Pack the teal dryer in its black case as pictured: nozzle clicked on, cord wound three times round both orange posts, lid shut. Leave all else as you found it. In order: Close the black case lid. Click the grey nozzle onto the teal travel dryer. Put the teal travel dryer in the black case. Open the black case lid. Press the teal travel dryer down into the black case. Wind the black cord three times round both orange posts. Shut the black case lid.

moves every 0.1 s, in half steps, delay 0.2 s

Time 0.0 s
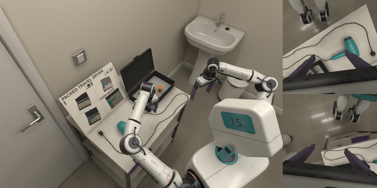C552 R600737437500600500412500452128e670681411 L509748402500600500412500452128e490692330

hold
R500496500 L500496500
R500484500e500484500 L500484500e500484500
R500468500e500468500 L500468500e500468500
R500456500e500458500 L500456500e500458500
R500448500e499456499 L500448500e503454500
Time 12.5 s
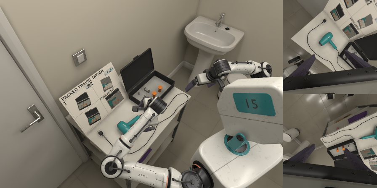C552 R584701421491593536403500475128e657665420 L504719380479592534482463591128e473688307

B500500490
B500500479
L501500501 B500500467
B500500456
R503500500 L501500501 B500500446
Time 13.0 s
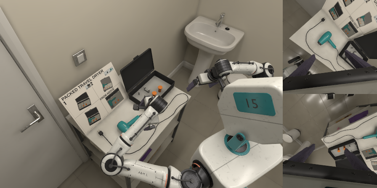C552 R590701423493593537402500480128e663665417 L508719386481592535487463592128e473688314

L501500501 B500500438
R503500500500502500500 B500500431
L501500501 B500500427
B500500424
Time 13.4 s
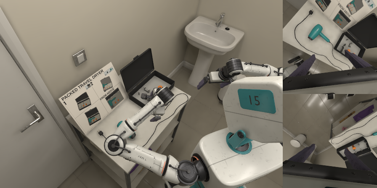C552 R608701424499593537400500496128e682665405 L522719401487592537501463593128e476688339

B500500423
B500500424
B500500427
B500500432
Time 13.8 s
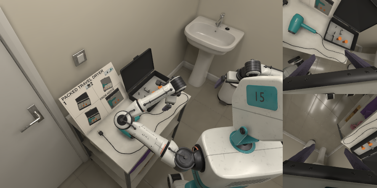C552 R635701421507593537402500520128e702665385 L545719418496592539523463590128e487688369

B500500438
B500500447
B500500456
R499500501 L499500499 B500500467
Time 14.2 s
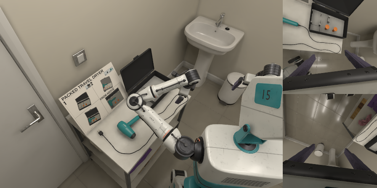C552 R656701413515593535408500539128e714665366 L568719428503592539540463584128e500688391

B500500478
R497500500 L497500500500500500500 B500500490
R497500500500498500500 B504500498
L497500500 B513500501
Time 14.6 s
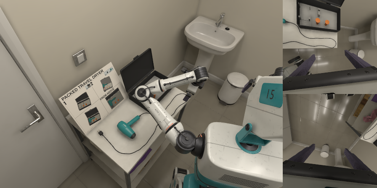C552 R665701408518593533412500547128e718665358 L579719431507592539548463580128e506688399

R500502503 B525500500
B536500499
B545500499
B552500500
